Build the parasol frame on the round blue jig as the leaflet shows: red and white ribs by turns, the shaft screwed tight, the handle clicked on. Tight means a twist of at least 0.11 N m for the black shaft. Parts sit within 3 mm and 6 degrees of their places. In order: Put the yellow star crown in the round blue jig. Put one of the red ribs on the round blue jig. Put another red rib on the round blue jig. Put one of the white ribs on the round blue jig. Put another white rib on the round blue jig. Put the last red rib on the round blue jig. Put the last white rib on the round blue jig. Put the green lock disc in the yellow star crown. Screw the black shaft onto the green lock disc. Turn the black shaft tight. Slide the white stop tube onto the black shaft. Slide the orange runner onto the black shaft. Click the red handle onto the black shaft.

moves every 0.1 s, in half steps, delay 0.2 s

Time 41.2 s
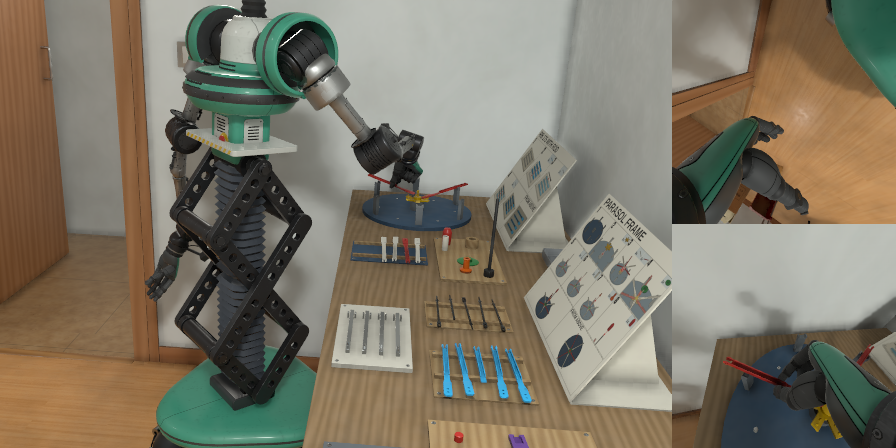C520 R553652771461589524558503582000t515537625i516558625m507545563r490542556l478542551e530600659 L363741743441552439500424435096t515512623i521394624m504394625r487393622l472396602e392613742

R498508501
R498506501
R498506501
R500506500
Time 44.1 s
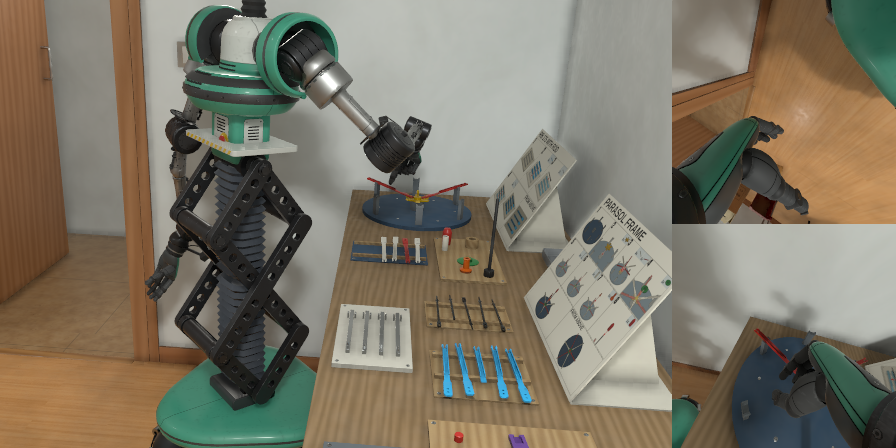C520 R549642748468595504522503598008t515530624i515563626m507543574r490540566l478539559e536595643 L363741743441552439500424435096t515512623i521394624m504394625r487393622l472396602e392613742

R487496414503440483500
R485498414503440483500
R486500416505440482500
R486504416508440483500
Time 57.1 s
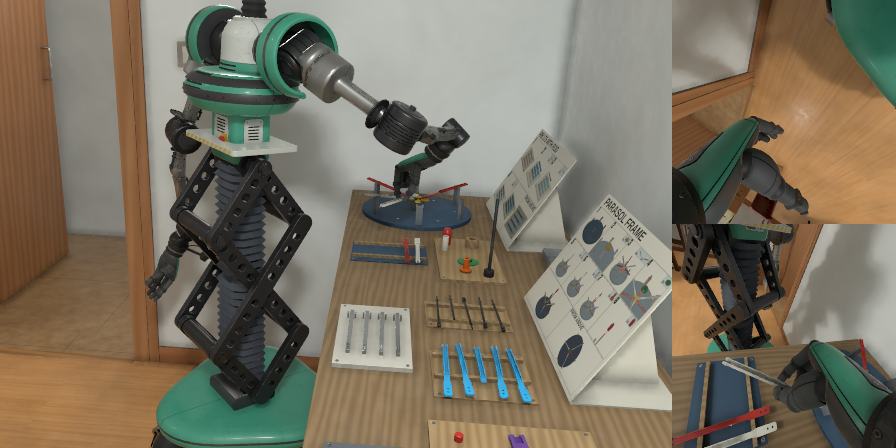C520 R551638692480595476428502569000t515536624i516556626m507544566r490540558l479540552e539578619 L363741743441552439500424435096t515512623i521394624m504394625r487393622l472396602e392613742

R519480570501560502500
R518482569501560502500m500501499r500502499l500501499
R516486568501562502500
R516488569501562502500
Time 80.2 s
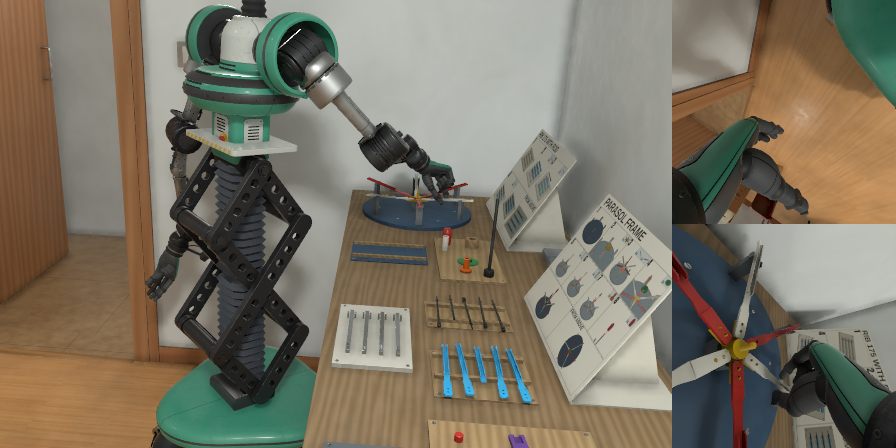C520 R588655747543588481559488580008t515530624i515564625m507543571r490541564l478539557e534597655 L363741743441552439500424435096t515512623i521394624m504394625r487393622l472396602e392613743

R502462499m500501502l500500501
R502480499
R500494500
hold
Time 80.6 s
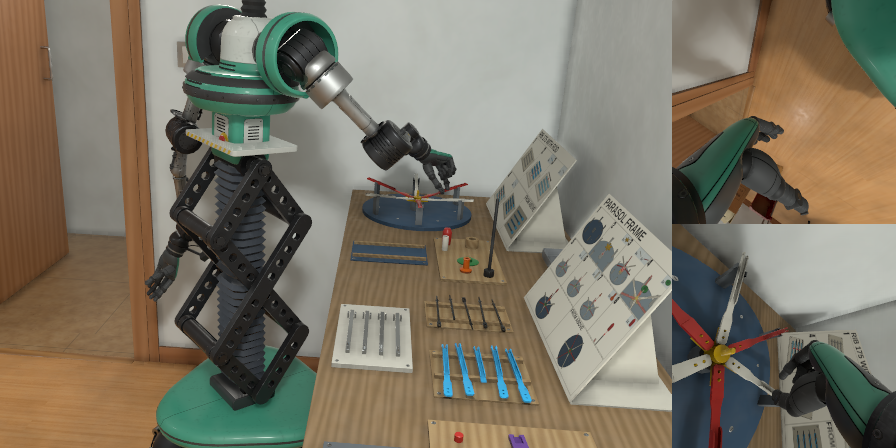C520 R588646747543588482559488580008t515530624i516563625m506543573r490541566l479539559e536596653 L362741743441552439500424435096t515512623i521394624m504394625r487393622l472396602e392613743

hold
Rt500499500i499502500
Rt500490502i499513502
Rt500475502i499527502
Rt500466500i499532500
Rt501468497i501529496
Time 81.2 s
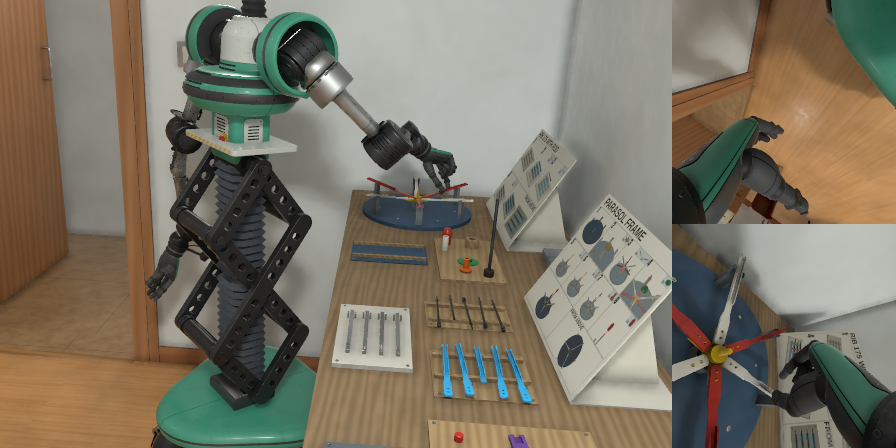C520 R588646747543588481559488580012t515528625i515567626m507544575r490541566l478539559e536596653 L363741743441552439500424435096t515512623i521394624m504394625r487393622l472396602e392613743

Rt500480496
hold
Rt500497499
hold
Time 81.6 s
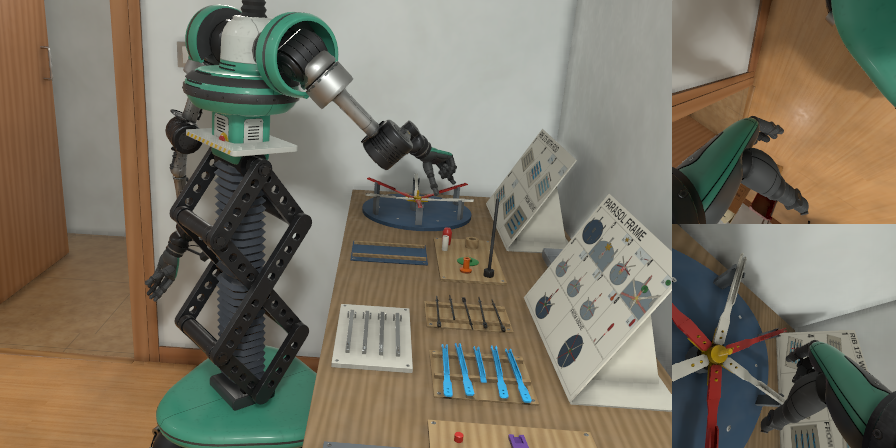C520 R588646747543588481559488580068t515491624i515603624m507544575r490541566l478539559e536596653 L363741743441552439500424435096t515512623i521394624m504394625r487393622l472396602e392613743

R500498496500502500500t500507502i500492502
R502492475502510504500t500513502i500486502e507496481
R505486447503520507500t500515500i500484497e508494464
R507484420507534510500t500511497i500489494
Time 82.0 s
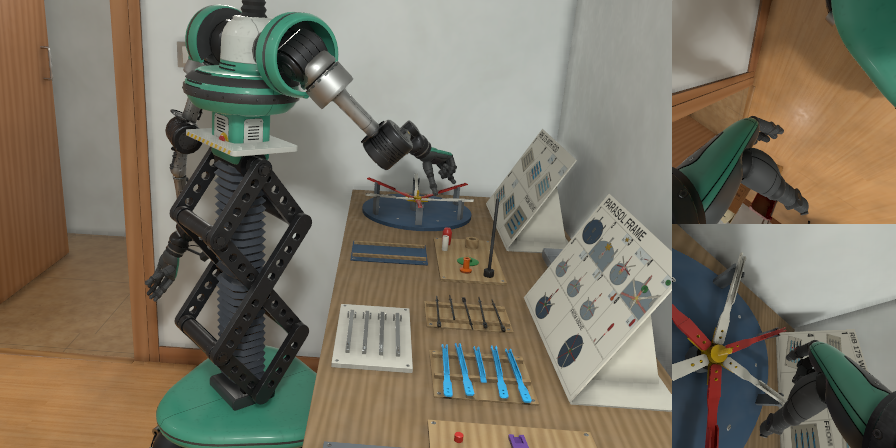C520 R588646746542589481560488579066t515491624i515601625m507544575r490541566l479539559e536596653 L363741743441552439500424435096t515512623i521394624m504394625r487393622l472396602e392613743

R509486399511546515500t500508492i500490486
R510492392514554516500t500510485i500489485
R510494397516556515500t501510485i501490489
R509498404515558513500t501511490i501490496
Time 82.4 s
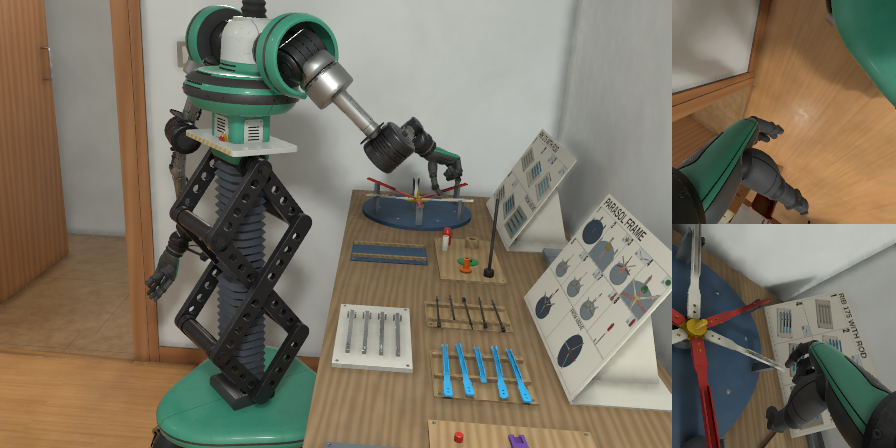C520 R589643728529593478580490559040t515508619i516582615m507544575r490541566l479539559e536595643 L363741743441552439500424435096t515512623i521394624m504394625r487393622l472396602e391613742

R507500409517558512500i500500499e487496457
R508502413518558510500t500504498i500499499m500499498r500500499l500500499e487494457
R508504413519558507500t500501499i500497500m500499500r500499500l500500501
R507508413520558504500t500503500
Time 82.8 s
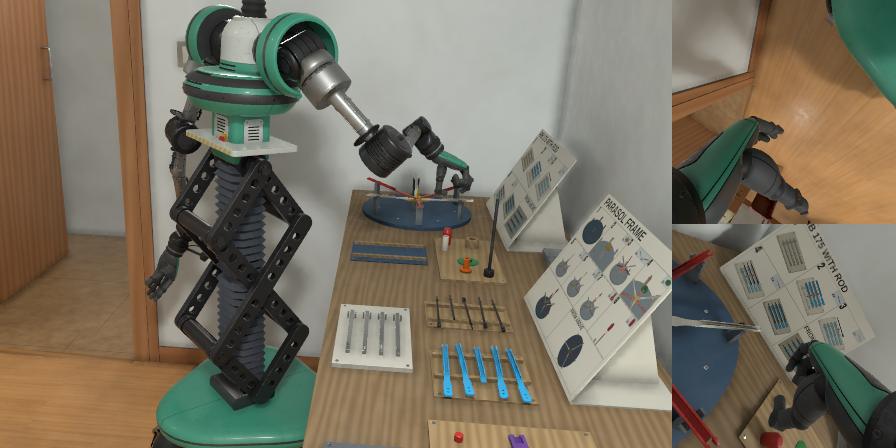C520 R590642708511598482598493520024t516520607i516573608m507544574r490541566l478539559e533595631 L362741743441552439500424435096t515512623i521394624m504394625r487393622l472396602e392613742

R505508414521558502500r500500501
R505510414520558500500i500499500
R505514414519556498500t500500499i500498500l501500499
R504518412520556495500t501502499i501496499m500501498r500500498l501500498
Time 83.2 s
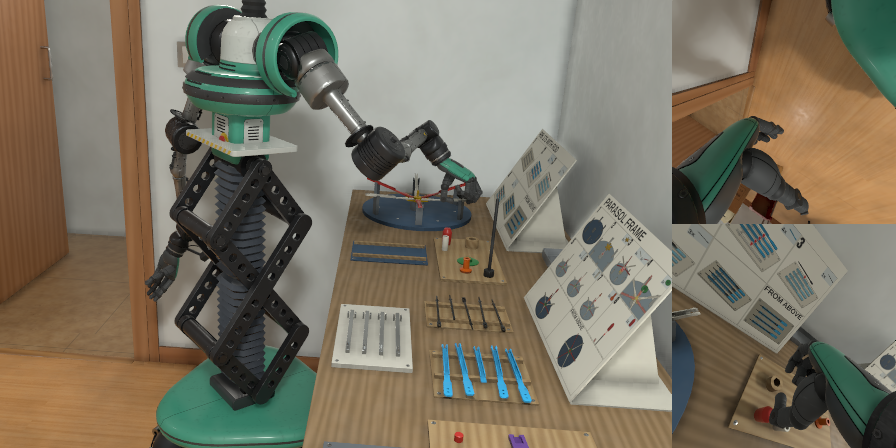C520 R591644690503600495597496477019t516523607i517570608m507543574r490540566l478539560e528594622 L363741743441552439500424435096t515512623i521394624m504394625r487393622l472396602e392613742

R503522411519558494500t500499500i500499500m500501500r499500500l501500500e470494459
R503530406518558492500t501501500i500502500r500500501
R501540407517556488500r500500501l500500501
R500554419513548490500t500501500
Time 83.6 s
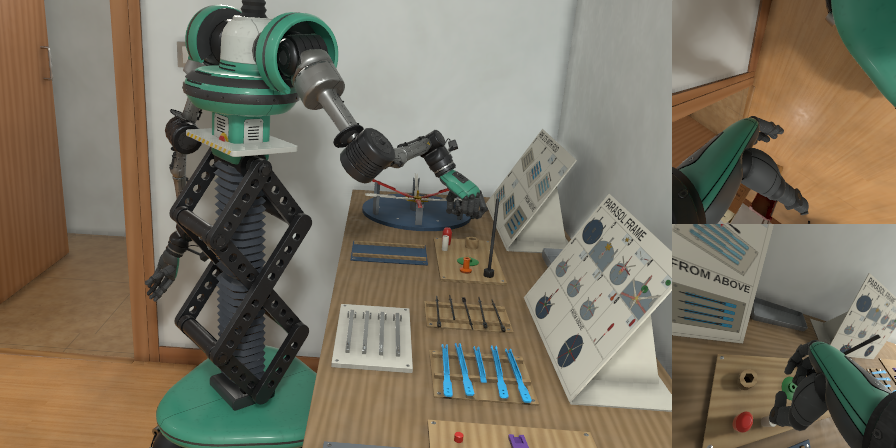C520 R592648672507599508579499439017t517523606i517567607m507544574r490540566l479539559e522593613 L363741743441552439500424435096t515512623i521394624m504394625r487393622l472396602e392613742

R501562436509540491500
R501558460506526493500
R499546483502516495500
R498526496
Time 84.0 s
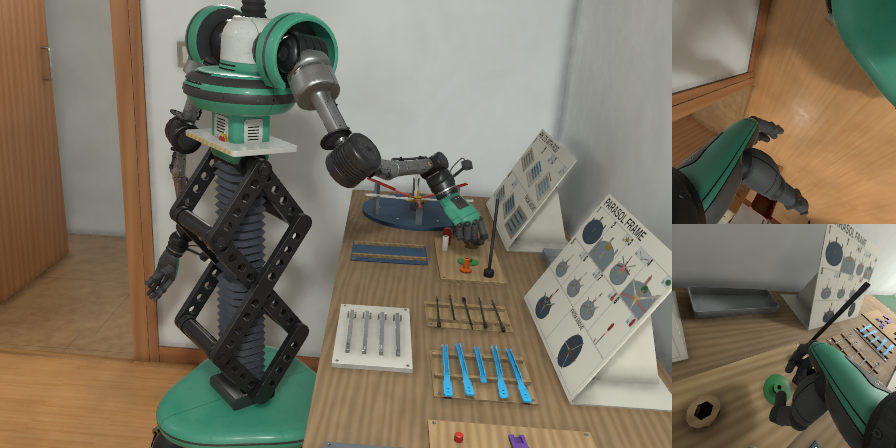C520 R593660656518597514554502416018t517524606i517570608m507544574r490540566l479539560e514595609 L362741743441552439500424435096t515512623i521394624m504394625r487393622l472396602e392613742

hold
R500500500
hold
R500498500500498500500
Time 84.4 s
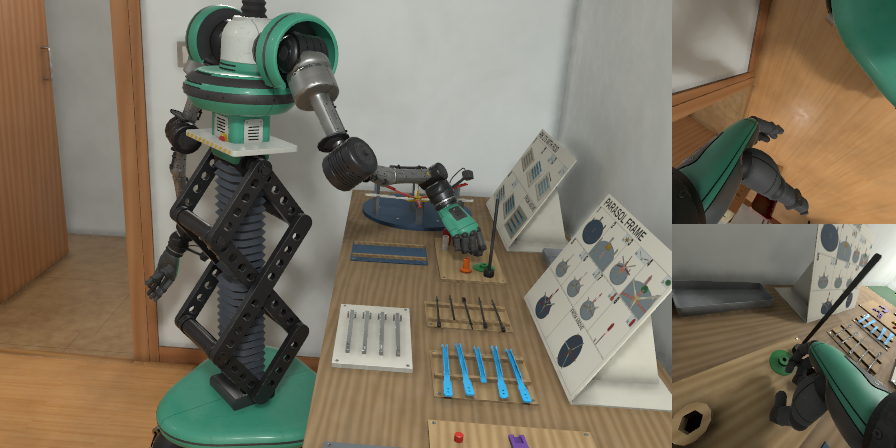C520 R593665655520597513550501414018t517524606i517570608m507544574r490540566l479539560e512598610 L363741743441552439500424435096t515512623i521394624m504394625r487393622l472396602e392613742

R502492499497490503500
R505486498495480509500e516476482
R508486494491468513500
R509490491485456516500
R511494491483448516500
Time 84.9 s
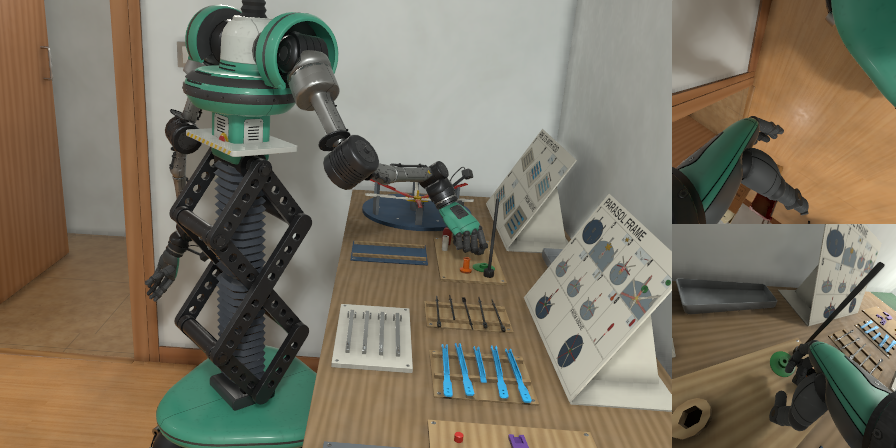C520 R593663654517598513557501418018t517524606i517570608m507544574r490540566l479539560e513596609 L363741743441552439500424435096t515512623i521394624m504394625r487393622l472396602e392613742

R511494491481446517500
R511496491480448514500
R511496491479448512500
R510498489478448510500
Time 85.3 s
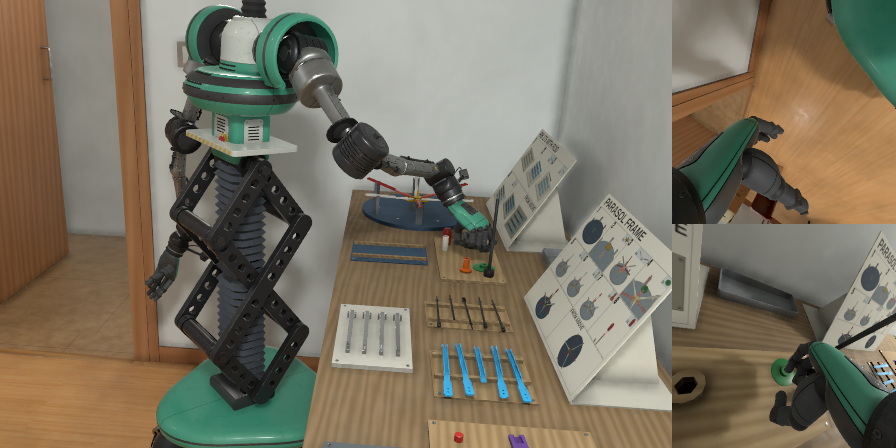C520 R595662652502600504582501443018t517524606i517570608m507544574r490540566l479539560e518588604 L363741743441552439500424435096t515512623i521394624m504394625r487393622l472396602e392613742

R513498485477448506500
R516500482478454506500
R517504479482462504500
R515510480489474501500
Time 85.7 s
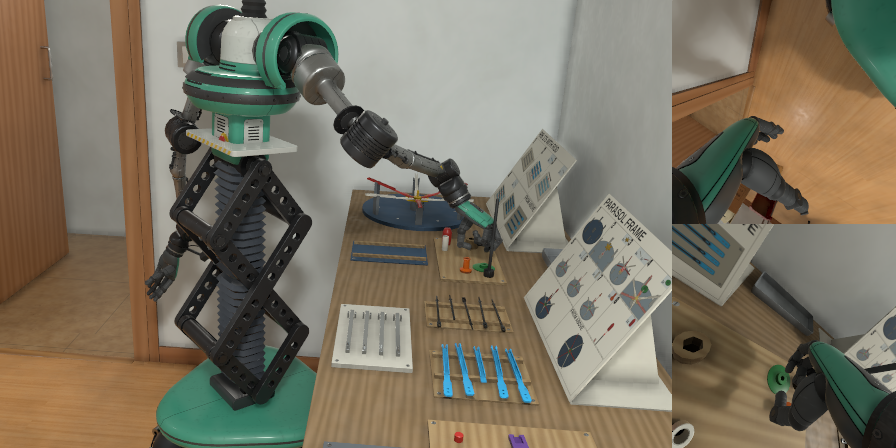C520 R597662649496599486598500478018t517524606i517570608m507544574r490540566l479539560e522581601 L363741743441552439500424435096t515512623i521394624m504394625r487393622l472396602e392613742

R512518483493484499500
R508514490
hold
hold
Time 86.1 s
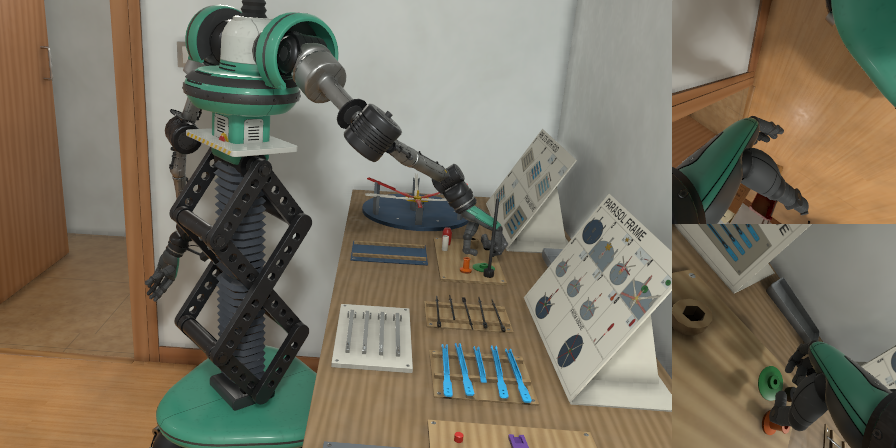C520 R600664644499597476600501499018t517524606i517570608m507544574r490540566l479539560e523578600 L363741743441552439500424435096t515512623i521394624m504394625r487393622l472396602e392613742

hold
hold
R500512500500498500500
R503526501501498502500
R503530501
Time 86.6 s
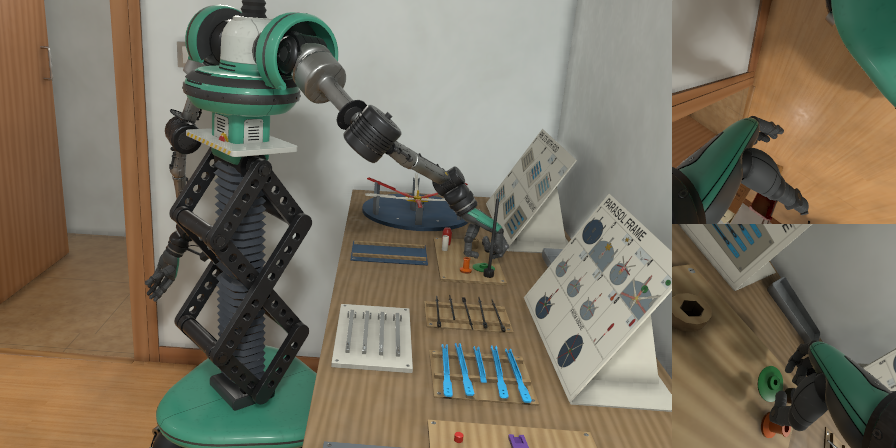C520 R601665644500597475600500500018t517524606i517570608m507544574r490540566l479539560e523579600 L363741743441552439500424435096t515512623i521394624m504394625r487393622l472396602e392613742

R500524500
R498514501
hold
hold
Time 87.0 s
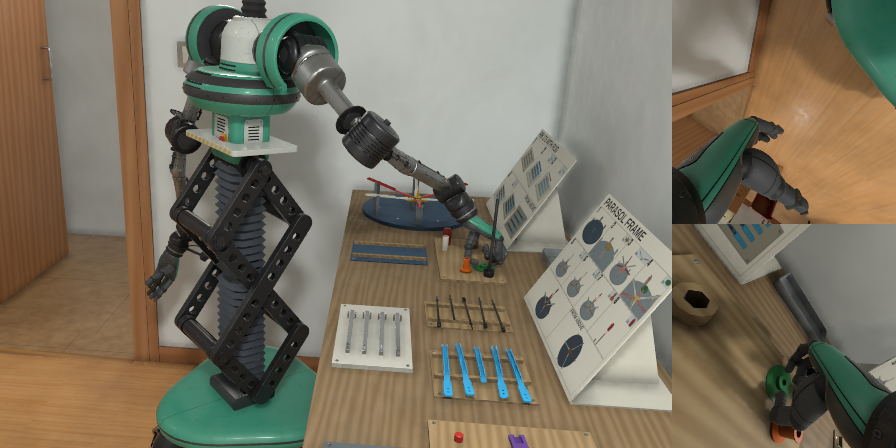C520 R601670644499597476600501501018t517524606i517570608m507544574r490540566l479539560e522582603 L363741743441552439500424435096t515512623i521394624m504394625r487393622l472396602e392613742

hold
Rt500501500i500500501
R499504498t500505500i500496501
hold
R499502498i500496501
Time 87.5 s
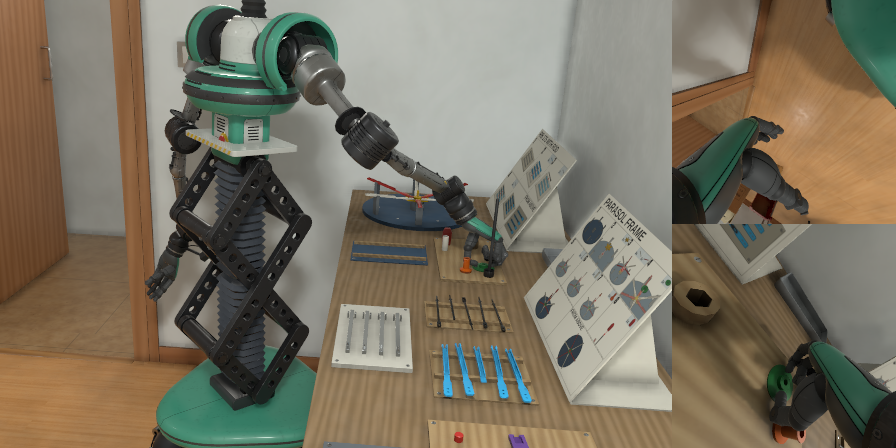C520 R601670644499597476600501501017t517525606i517569607m507544574r490540566l479539560e522583603 L362741743441552439500424435096t515512623i521394624m504394625r487393622l472396602e392613742

Rt500498500i500496501
R499504498i500496501
Ri500496501
R500500500i500496501e506494499
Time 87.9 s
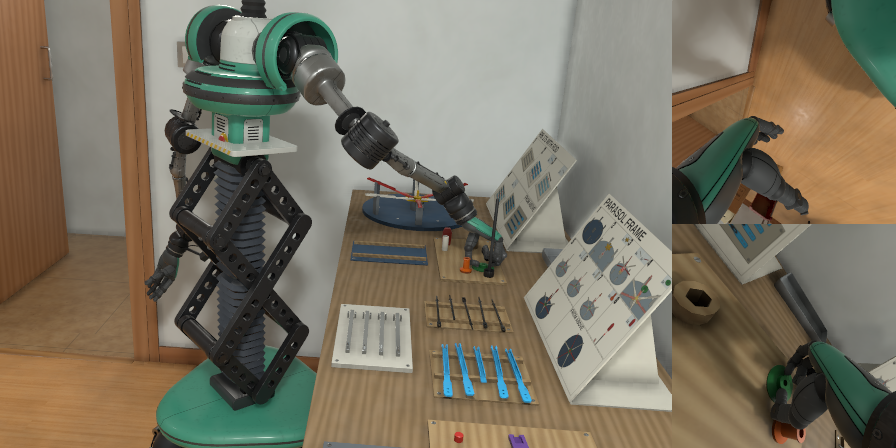C520 R601670644499597476600501501012t517527606i518564607m507544574r490540566l479539560e522583603 L362741743441552439500424435096t515512623i521394624m504394625r487393622l472396602e392613742

R498484501i500496501
R500468500i500495500
R511452506500494500500t500502500i500499499
R523442516500486500500t500504499i500498498m500500497r500500497l500500497
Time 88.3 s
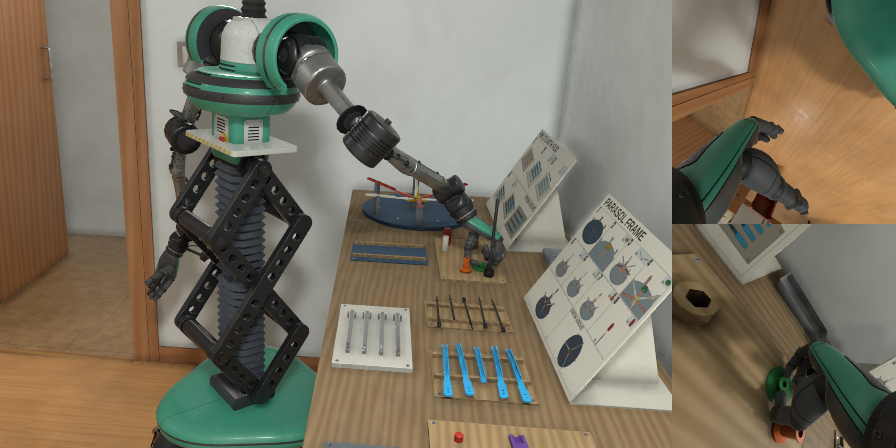C520 R601669644499597476600501500012t517525606i518560608m507544574r490540566l479539560e523581602 L362741743441552439500424435096t515512623i521394624m504394625r487393622l472396602e391613742

R533432544500474500500
R536430574500462500500t501504499i501496498m500500497r500500497
R526438600501450502500m500500497r500500497l501500498
R512450613501442502500t500502499m500500497r500500497l501501498
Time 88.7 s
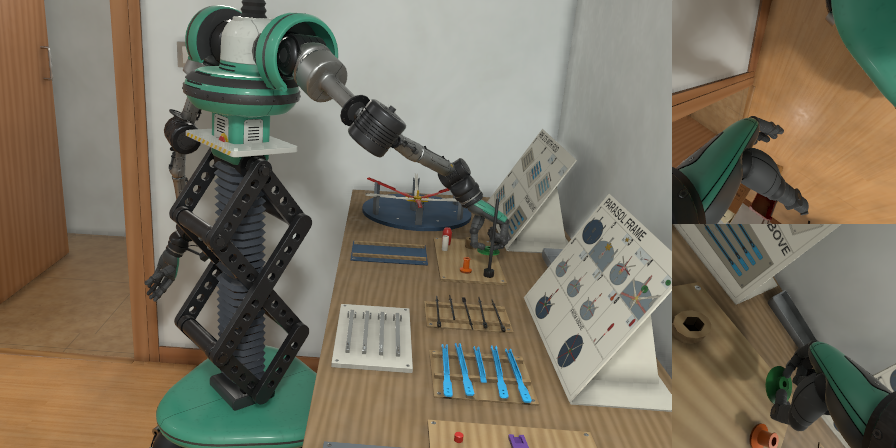C520 R605658648502597476599501511010t517527606i518560608m507544572r490540564l479539558e526575600 L362741743441552439500424435096t515512623i521394624m504394625r487393622l472396602e391613742

R500464615500438500500t499501499i501496498m500500497l500501498
R493472609500438500500i501495498m500500497r500501498l500501498
R486480605503438501500t499502499i501495497
R485484601503438501500i500494497
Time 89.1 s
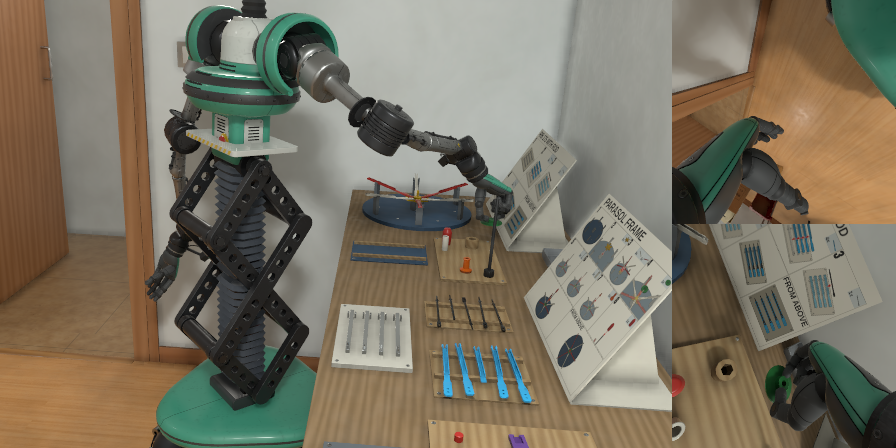C520 R609646671511597478587501549009t518528607i518560609m507544568r490540561l479540555e530576606 L363741743441552439500424435096t515512623i521394624m504394625r487393622l472396602e391613742

R481490597502438499500m500500499r500501498l500500499
R478492596502438499500i501494497m500500498
R477494594503438501500l500500499
R474496593503438501500
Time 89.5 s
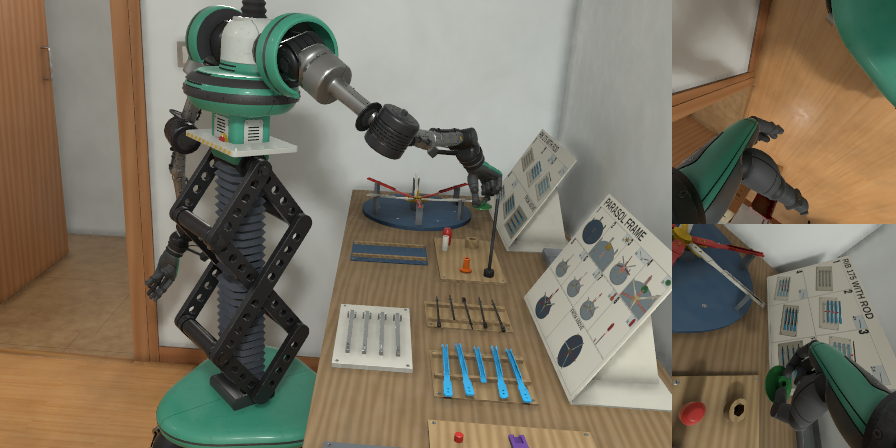C520 R606643693520597485556501583009t518528607i518560609m507544566r490541559l479541554e535579613 L363741743441552439500424435096t515512623i521394624m504394625r487393622l472396602e391613742

R472498592501438502500
R470500593500436500500
R469502596502436499500
R465504597503438501500
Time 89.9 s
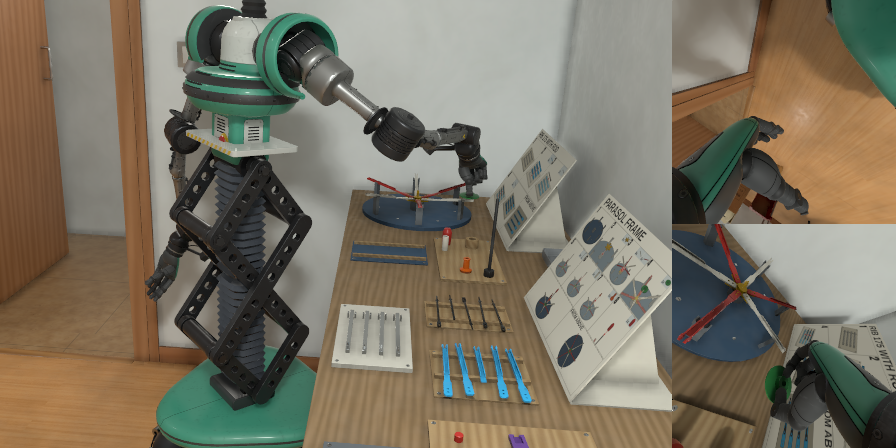C520 R601642713524597496514501599009t518528607i518560609m507544565r490541558l478541553e539583624 L363741743441552439500424435096t515512623i521394624m504394625r487393622l472396602e391613742

R460506600501438502500
R452508601500438500500
R444514603500440500500
R436520600502444499500
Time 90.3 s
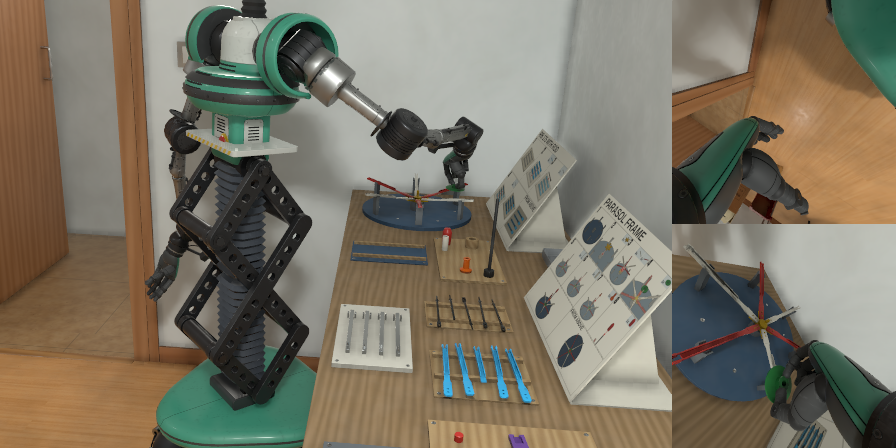C520 R594643735523597508468500595009t518528607i518560609m507544565r490541558l478541553e543587644 L363741743441552439500424435096t515512623i521394624m504394625r487393622l472396602e391613742

R430524583502452499500
R430526558500462500500
R443526530500476500500
R460524509500486500500t499501498i501495497r499501500
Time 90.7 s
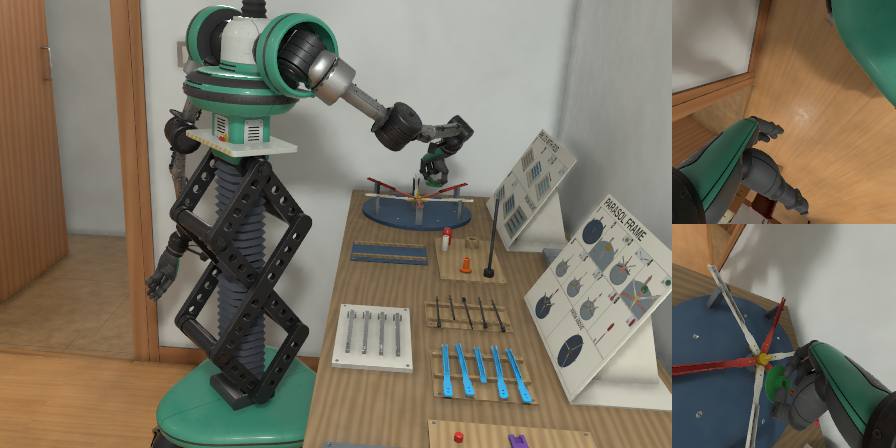C520 R580647756518597517432500574009t518528607i518560609m507544565r490541558l478541553e542587666 L363741743441552439500424435096t515512623i521394624m504394625r487393622l472396602e391613742

R481516498t499500499m500500502r499500501l500500501
R495504498500498500500
Rm500500502r500500502
Rm500500502l501499501
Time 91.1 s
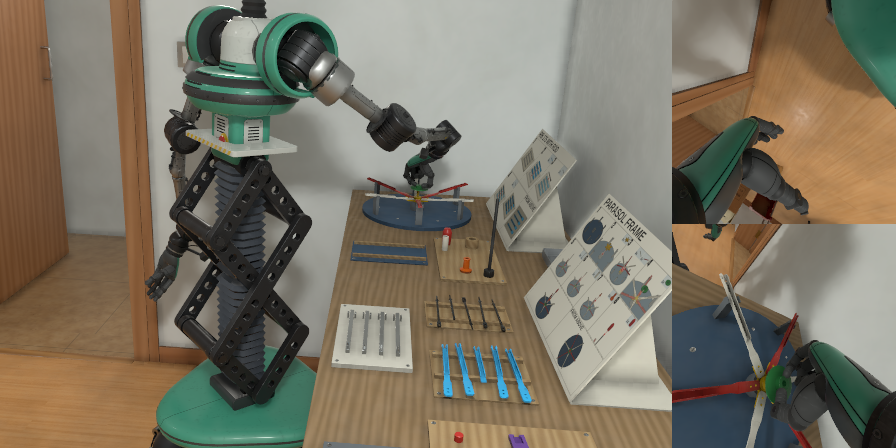C520 R571651760516597519424500565009t517528607i518560608m507544565r490542558l478541553e539588671 L362741743441552439500424435096t515512623i521394624m504394625r487393622l472396602e391613742

hold
R496502502493500499500
R495504504488500497500
R495504504490500498500
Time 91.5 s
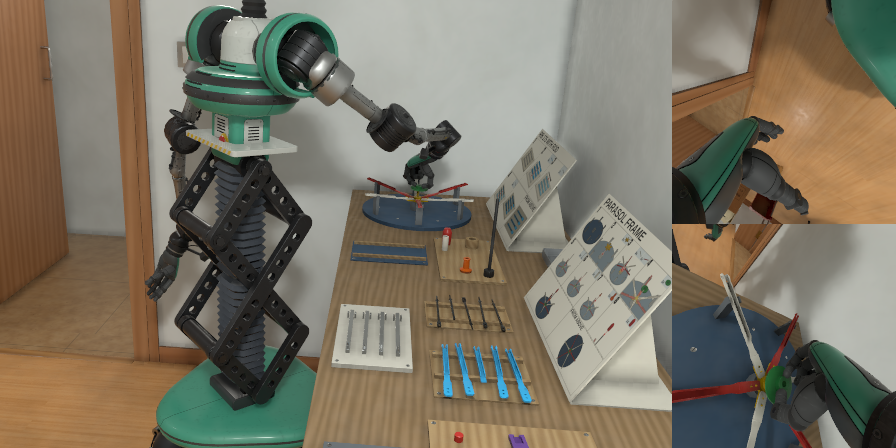C520 R571651760516597519423500564010t517527607i518560608m507544568r490542560l479540554e539588670 L363741743441552439500424435096t515512623i521394624m504394625r487393622l472396602e391613742

R498504501
R500506500
R502510499
R500512500
